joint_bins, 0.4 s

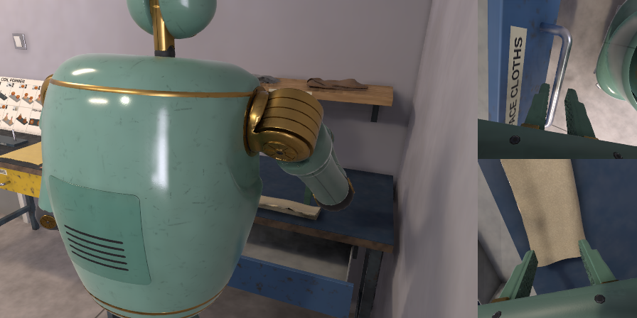R joints 48 14 -29 72 78 -129 -20, 556 -200 846, 1 5 -100, 100 -2 0, 55. L joints 1 23 -63 114 17 -98 6, 238 77 702, 34 -1 -94, -94 0 -34, 22. Torso joints 341. Base. Camera -516 -397 1390, 86 36 -36, 40 -92 2

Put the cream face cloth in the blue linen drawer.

128 128 128 128 128 128 128 128 132 135 153 153 202 103 108 51 128 128 128 128
